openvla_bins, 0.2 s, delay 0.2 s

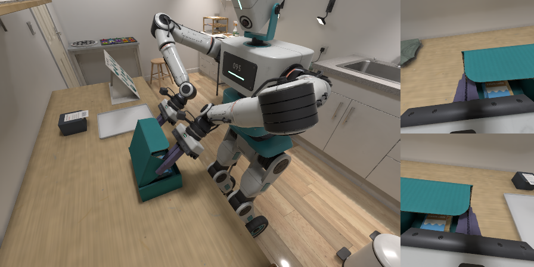R -230 8 771, -70 70 14, -40 -55 74, 2. L -140 125 622, -69 72 11, -47 -56 68, 2. Base. Camera 1404, 0 -79 -61

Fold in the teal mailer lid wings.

129 128 128 128 128 128 0 128 128 128 128 128 128 0 128 128 128
